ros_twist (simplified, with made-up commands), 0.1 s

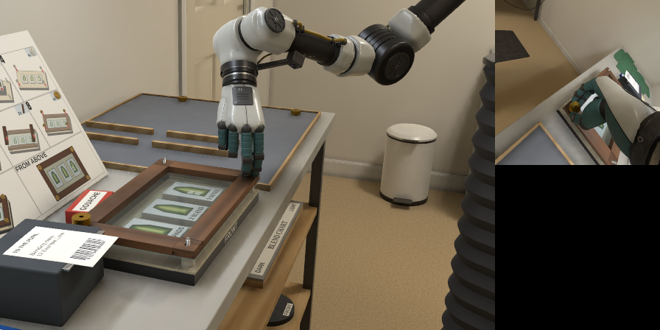R 565 -322 68, 0 0 -100, 61 79 0, 17, tips 13 30 123, 24 62 125, 6 61 125, -10 40 65, -21 39 59. Base. Camera 1235 373 434, -65 -68 -35, -73 68 3

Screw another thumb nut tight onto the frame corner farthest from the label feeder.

twist: {linear: {x: -0.002, y: 0.000, z: -0.003}, angular: {x: -0.01, y: 0.01, z: -1.97}}
gripper: {position: 0.001}
thumb: {thumb_x: 0.000, thumb_y: 0.000, thumb_z: 0.000}
index: {index_x: 0.000, index_y: -0.010, index_z: -0.002}
middle: {middle_x: 0.000, middle_y: 0.000, middle_z: 0.000}
ring: {ring_x: 0.000, ring_y: 0.000, ring_z: -0.016}
little: {little_x: 0.004, little_y: -0.001, little_z: -0.016}
cmd_vel: {linear: {x: 0.000, y: 0.000}, angular: {z: 0.00}}
